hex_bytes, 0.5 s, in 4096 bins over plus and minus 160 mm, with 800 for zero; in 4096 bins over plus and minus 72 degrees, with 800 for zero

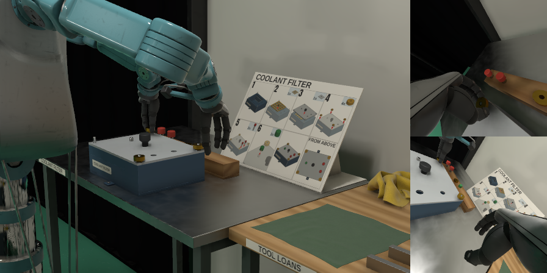R 22 364 1369, 0 100 0, 47 0 89, 49, tips 16 15 124, 23 79 125, 6 79 125. L -168 401 1739, 0 100 -1, 30 -1 -95, 21, tips 16 -29 124, 24 -65 124, 5 -66 124. Base. Camera 511, 0 24 97, 100 0 0

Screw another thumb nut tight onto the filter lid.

8008008008008008007EA8008008008008008008008008007EE7FD7F6809801A3AEF87F07FC7F9800800800800800800800800800
